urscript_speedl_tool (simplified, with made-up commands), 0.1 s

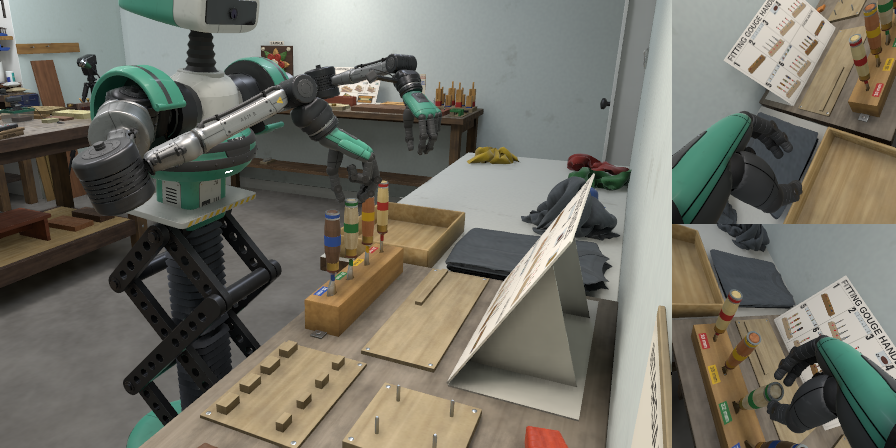R 29 292 1046, 0 100 1, 97 0 23, 25, tips 15 26 125, 23 66 125, 6 66 125, -10 39 63, -21 39 57. L 202 273 1419, -1 100 0, -47 0 88, 36, tips 15 -21 124, 24 -72 125, 6 -72 125, -9 -40 66, -21 -39 59. Base. Camera 524, 0 32 95, 100 0 0

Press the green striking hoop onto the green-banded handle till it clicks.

right: speedl(in_tool([-0.001, -0.002, -0.011, 0.00, 0.00, 0.00]), a=5)
right: rq_move(191)
right: set_thumb([0.000, 0.000, 0.000])
right: set_index([0.000, 0.000, 0.000])
right: set_middle([0.000, 0.000, 0.000])
right: set_ring([0.000, 0.000, 0.000])
right: set_little([0.000, 0.000, 0.000])
left: speedl(in_tool([0.000, 0.000, 0.000, 0.00, 0.00, 0.00]), a=5)
left: rq_move(160)
left: set_thumb([0.000, 0.000, 0.000])
left: set_index([0.000, 0.000, 0.000])
left: set_middle([0.000, 0.000, 0.000])
left: set_ring([0.000, 0.000, 0.000])
left: set_little([0.000, 0.000, 0.000])
set_base([0.000, 0.000, 0.00])
